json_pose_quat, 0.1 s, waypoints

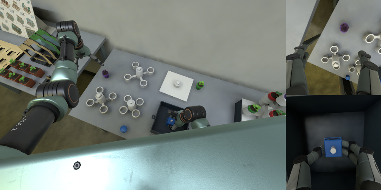R 286 -214 740, 13 22 -97, 87 -49 0, 36, tips 0 -27 145, 12 26 146, -12 26 146. L 656 237 911, 0 0 -100, 0 -100 0, 126, tips 0 75 145, 12 -74 147, -12 -74 147. Base. Head -9 63. Camera 115 -9 1500, 45 -7 -89, -15 -99 0
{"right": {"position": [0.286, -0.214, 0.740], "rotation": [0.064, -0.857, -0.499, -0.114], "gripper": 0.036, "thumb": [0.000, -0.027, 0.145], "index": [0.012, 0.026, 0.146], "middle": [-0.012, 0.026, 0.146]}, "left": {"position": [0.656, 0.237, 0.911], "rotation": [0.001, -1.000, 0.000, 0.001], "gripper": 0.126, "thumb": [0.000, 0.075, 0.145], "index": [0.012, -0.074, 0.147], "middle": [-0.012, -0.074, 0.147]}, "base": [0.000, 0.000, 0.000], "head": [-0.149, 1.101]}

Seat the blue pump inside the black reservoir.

{"right": {"position": [0.286, -0.214, 0.737], "rotation": [0.070, -0.859, -0.495, -0.113], "gripper": 0.021, "thumb": [0.000, -0.002, 0.135], "index": [0.012, 0.007, 0.140], "middle": [-0.012, 0.005, 0.139]}, "left": {"position": [0.657, 0.237, 0.911]}, "base": [0.000, -0.001, 0.000]}
